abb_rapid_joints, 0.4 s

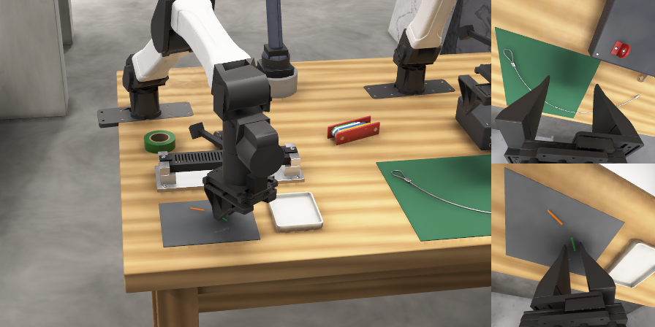R joints 12 53 52 76 90 -17, 490 -220 18, -1 0 -100, -49 87 1, 22. L joints 0 27 72 83 89 1, 399 294 120, -3 -2 -100, -1 100 -2, 75. Camera 1625 -446 788, -84 20 -50, 22 98 1
T_ROB_R: MoveAbsJ [12.3,52.7,51.8,76.3,89.9,-17.3], vmax, fine, tool0;
T_ROB_R: g_MoveTo 22.1;
T_ROB_L: MoveAbsJ [0.3,26.7,72.1,82.8,89.0,1.0], vmax, fine, tool0;
T_ROB_L: g_MoveTo 75.0;

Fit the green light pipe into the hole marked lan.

T_ROB_R: MoveAbsJ [12.3,52.7,52.8,75.2,90.0,-17.3], vmax, fine, tool0;
